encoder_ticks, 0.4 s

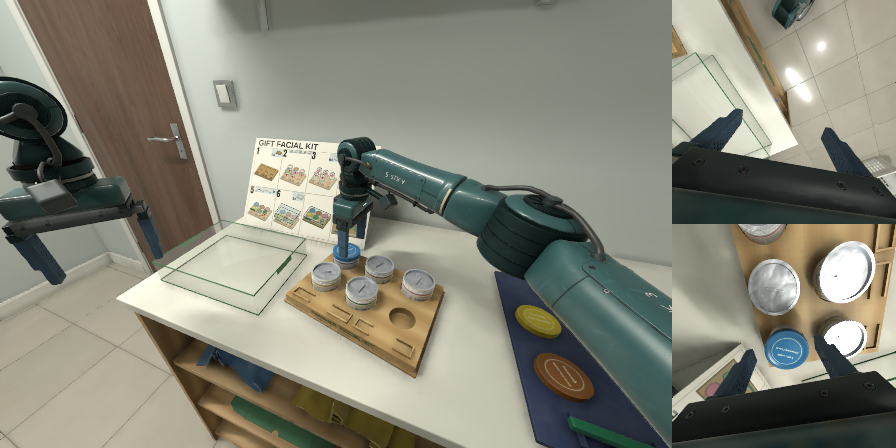R joints 95 3 -83 47 -92 98 164, 588 -33 85, 0 0 -100, -87 50 0, 81. L joints 143 65 -125 105 -67 99 -115, 399 351 174, 0 0 -100, -50 87 0, 110. Torso joints 247. Base. Camera 120 2 400, 87 1 -49, 1 -100 0
3124,2082,1104,2579,1006,3165,3909,81,3675,2789,621,3242,1286,3171,737,110,247,0,0,2048

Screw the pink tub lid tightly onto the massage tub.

3118,2335,1121,2896,1028,3191,3578,81,3675,2789,621,3243,1286,3171,737,110,247,0,0,2048
